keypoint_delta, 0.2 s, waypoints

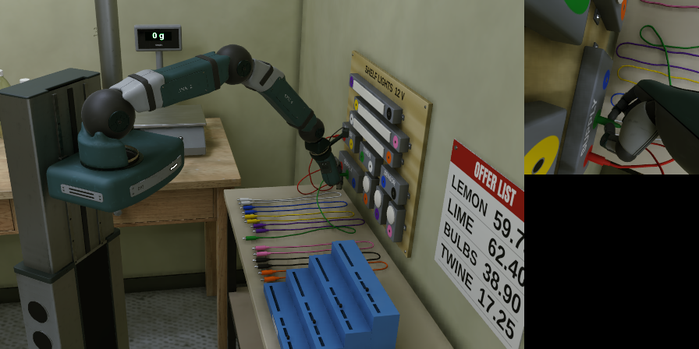R 266 764 1718, 44 46 77, 6 84 -53, 1, tips 16 34 107, 18 56 110, 7 45 62. Base. Camera 854, 1 41 91, 100 -2 0

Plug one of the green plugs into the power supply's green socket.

R499500500498494504498506496t499493500i499509499m500499502
